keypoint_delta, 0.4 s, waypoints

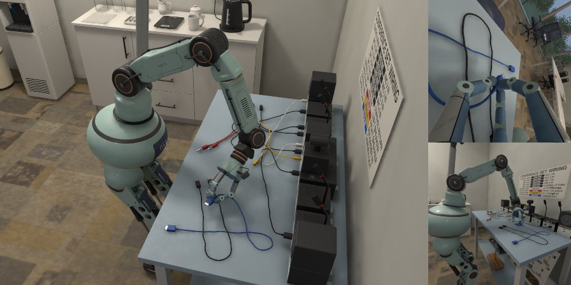R -4 950 891, -55 55 -63, -84 -42 36, 12, tips 0 -15 147, 6 3 142, -17 12 147. Base. Camera 1027, 0 62 78, 100 0 0

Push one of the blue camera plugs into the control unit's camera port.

R510500566570495470587505446t500508496i500500500m509489494 B500500500
